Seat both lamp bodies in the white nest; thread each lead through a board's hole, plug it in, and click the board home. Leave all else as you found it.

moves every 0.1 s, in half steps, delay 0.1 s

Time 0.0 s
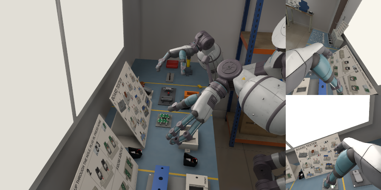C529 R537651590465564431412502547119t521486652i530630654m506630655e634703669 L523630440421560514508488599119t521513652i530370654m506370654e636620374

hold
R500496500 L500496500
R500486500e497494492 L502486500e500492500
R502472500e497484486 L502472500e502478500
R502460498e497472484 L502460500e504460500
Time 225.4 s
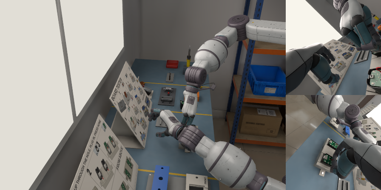C529 R554700534488599510470506405000t524548634i529566636m509555579e633607634 L515691519449570549529568433057t521481653i530403655m505403654e640700414

R502504498492498489500
R500504500487494482500
R498504502485492480500
R498504502485504484500
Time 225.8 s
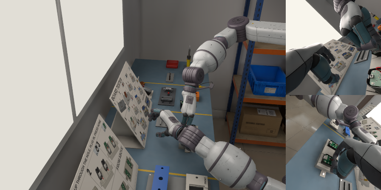C529 R554701534496600504473502404000t524548634i529566636m509555579e634612634 L515691519449570549529568433057t521481653i530403655m505403654e640700414

R498502502490516489500
R500502502497510496500e500494502
R500504500503496504500
hold
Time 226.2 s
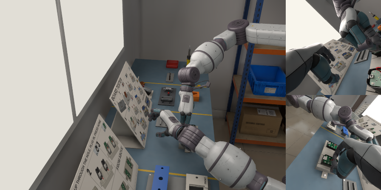C529 R554701534502600498468499405000t524548634i529566636m509555579e634612634 L515691519449570549529568433057t521481653i530403655m505403654e640700414

R500502500502496502500
hold
hold
R500502500497500507500
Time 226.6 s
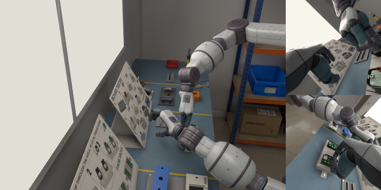C529 R554701534500600500471500404000t524548634i529566636m509555579e634612634 L515691519449570549529568433057t521481653i530403655m505403654e640700414

R500502500494500513500
R500500500493500517500
R500500500493500519500
R502502500494500515500
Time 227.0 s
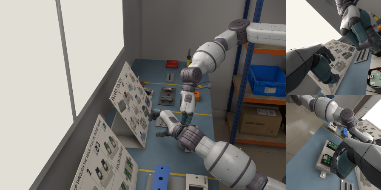C529 R553701534491600496471494404000t524548634i529566636m509555579e638613637 L515691519449570549529568433057t521481653i530403655m505403654e640700414

R502504502495500509500
R502504502
R502504502498500500500
R503504504
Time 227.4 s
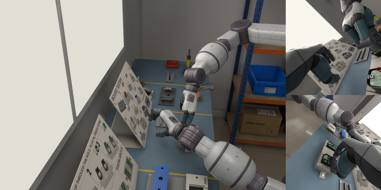C529 R554701534485599494472490405000t524548634i529566636m509555579e640614639 L515691519449570549529568433057t521481653i530403655m505403654e640700414

R503504504
R503504504503500493500
R502504502506500487500
R500504500509496480500
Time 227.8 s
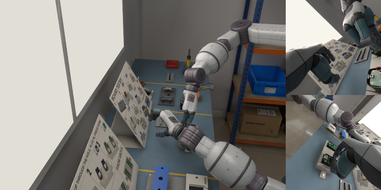C529 R554701534488599495471491405000t524548634i529567636m509555579e639614638 L515691519449570549529568433057t521481653i530403655m505403654e640700414

R498504498511492478500e463488470
R498504498509502480500
R498504498506516487500
R500504498502510498500
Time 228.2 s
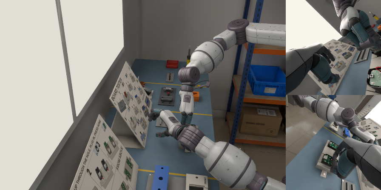C529 R554701534502600500471501404000t524548634i529566636m509555579e634611634 L515692519449570549529568433057t521481653i530403655m505403654e640700414

R500504498499496504500
hold
hold
R500504498500500502500
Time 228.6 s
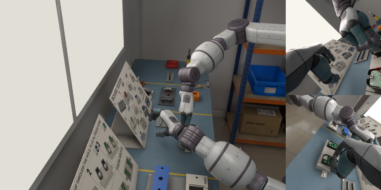C529 R554701534501600500470500405000t524548634i529566636m509555579e634612634 L515691519449570549529568433057t521481653i530403655m505403654e640700414

hold
hold
hold
Rt501506496i500495496m500500503
